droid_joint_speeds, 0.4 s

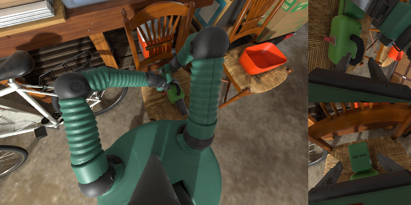R joints 14 36 -4 115 76 12 88, 556 -311 619, 45 2 -89, 5 -100 0, 104. L joints -5 56 54 103 112 -11 99, 400 -286 668, 8 -67 -74, 3 -74 67, 52. Torso joints 379. Base. Head -21 69. Camera 85 -22 1339, 34 -13 -93, -36 -93 0

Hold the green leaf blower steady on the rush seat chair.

[0.41, 0.46, 0.57, -0.31, 0.38, -0.38, -0.55, 0.05, -0.29, 0.20, -0.21, -0.29, -0.09, 0.06, 0.07, 0.52, 0.000, 0.000, 0.000, 0.000, 0.00, 0.00]
